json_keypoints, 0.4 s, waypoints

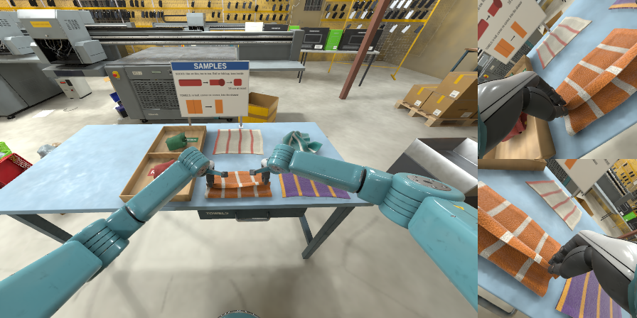R 580 -111 873, -7 -1 -100, 100 2 -7, 0, tips 15 38 125, 22 50 126, 5 50 125. L 570 116 873, -6 1 -100, -100 -3 6, 0, tips 17 -35 125, 22 -50 126, 5 -47 125. Base. Head 0 42. Camera 147 0 1384, 74 0 -67, 0 -100 0
{"right": {"points": [588.2, -109.9, 992.5, 569.7, -111.1, 873.6, 589.6, -110.6, 872.1], "thumb": [14.8, 38.2, 125.0], "index": [21.5, 49.9, 125.5], "middle": [5.1, 49.7, 125.2]}, "left": {"points": [577.4, 115.0, 992.3, 559.7, 115.4, 873.2, 579.7, 116.0, 871.9], "thumb": [16.6, -34.8, 125.3], "index": [21.6, -50.1, 125.6], "middle": [5.3, -46.9, 124.5]}, "base": [0.0, 0.0, 0.000], "head": [-0.001, 0.735]}

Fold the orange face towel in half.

{"right": {"points": [607.4, -105.7, 989.7, 586.9, -107.3, 871.1, 606.8, -106.5, 869.3], "thumb": [20.0, 76.6, 104.4], "index": [18.0, 25.3, 112.2], "middle": [4.8, 38.5, 118.9]}, "left": {"points": [591.7, 120.7, 989.3, 571.3, 119.8, 870.6, 591.2, 120.7, 868.9], "thumb": [19.8, -74.8, 105.3], "index": [17.9, -24.0, 111.6], "middle": [4.9, -36.2, 118.1]}, "base": [0.0, 0.1, 0.000], "head": [0.001, 0.733]}
